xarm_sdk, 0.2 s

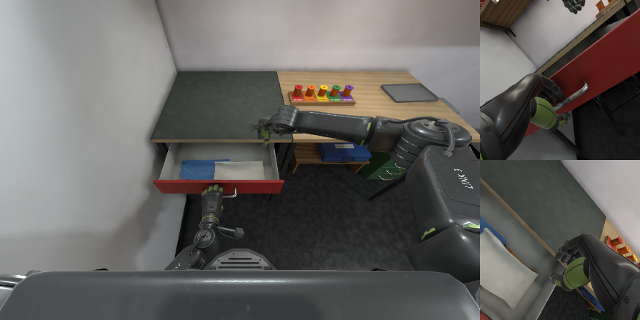R 572 -96 894, 0 0 -100, 97 24 0, 29, tips 15 25 124, 21 69 125, 4 69 125, -13 70 122, -28 72 109. L 384 87 737, 54 -1 -84, -84 0 -54, 29, tips 15 -25 124, 21 -69 125, 4 -69 125, -13 -70 122, -27 -72 109. Base. Head 0 54. Camera 95 0 1416, 58 0 -81, 0 -100 0
right.set_servo_cartesian([571.5, -96.4, 894.2, 180.0, 0.2, 103.7])
right.set_gripper_position(261)
right.move_thumb(15.0, 24.7, 124.3)
right.move_index(21.5, 69.2, 125.0)
right.move_middle(3.8, 69.1, 125.3)
right.move_ring(-12.6, 69.7, 121.7)
right.move_little(-27.9, 72.1, 109.0)
left.set_servo_cartesian([384.0, 86.9, 736.7, -147.2, -0.2, -90.2])
left.set_gripper_position(257)
left.move_thumb(14.6, -25.0, 124.3)
left.move_index(21.1, -69.1, 125.3)
left.move_middle(4.1, -69.0, 125.1)
left.move_ring(-12.6, -69.7, 121.9)
left.move_little(-27.5, -71.9, 109.0)
base.move(0.0, 0.0, 0.0)
head.move(0.0, 54.4)

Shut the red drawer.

right.set_servo_cartesian([571.6, -96.2, 894.2, 180.0, 0.2, 103.7])
right.set_gripper_position(263)
right.move_thumb(14.9, 24.6, 124.3)
right.move_index(21.4, 68.4, 125.0)
right.move_middle(3.9, 68.5, 125.3)
right.move_little(-27.9, 71.7, 109.0)
left.set_servo_cartesian([384.4, 86.6, 735.8, -147.2, -0.2, -90.2])
left.set_gripper_position(255)
left.move_thumb(14.8, -25.3, 124.3)
left.move_middle(4.1, -68.2, 125.1)
left.move_ring(-12.5, -69.3, 121.9)
left.move_little(-27.6, -72.0, 109.0)
base.move(0.1, -0.1, 0.0)
